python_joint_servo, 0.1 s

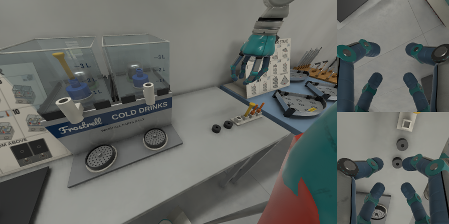R joints 50 110 -78 126 91 -57 -102, 275 -489 943, -1 0 -100, -64 77 1, 36, tips 0 -25 123, 24 0 123, 0 24 123, -25 0 123. L joints 94 105 -122 135 -99 57 -45, 272 428 943, 1 0 -100, 0 -100 0, 45, tips 0 30 123, 29 0 123, 0 -29 123, -29 0 123. Torso joints 500. Base. Head -38 40. Camera 143 -52 1103, 60 -47 -64, -62 -79 0
right.servo_j([0.869, 1.926, -1.354, 2.199, 1.590, -0.995, -1.774])
right.gripper.move(0.036)
right.move_thumb(0.000, -0.025, 0.123)
right.move_index(0.024, 0.000, 0.123)
right.move_middle(0.000, 0.024, 0.123)
right.move_ring(-0.025, 0.000, 0.123)
left.servo_j([1.632, 1.838, -2.125, 2.356, -1.726, 0.993, -0.780])
left.gripper.move(0.045)
left.move_thumb(0.000, 0.030, 0.123)
left.move_index(0.029, 0.000, 0.123)
left.move_middle(0.000, -0.029, 0.123)
left.move_ring(-0.029, 0.000, 0.123)
torso.move(0.500)
base.move(0.000, 0.000, 0.000)
head.move(-0.665, 0.697)

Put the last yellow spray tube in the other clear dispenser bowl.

right.servo_j([0.772, 1.948, -1.431, 2.138, 1.559, -0.835, -1.770])
left.gripper.move(0.046)
left.move_index(0.030, 0.000, 0.123)
left.move_middle(0.000, -0.030, 0.123)
left.move_ring(-0.030, 0.000, 0.123)
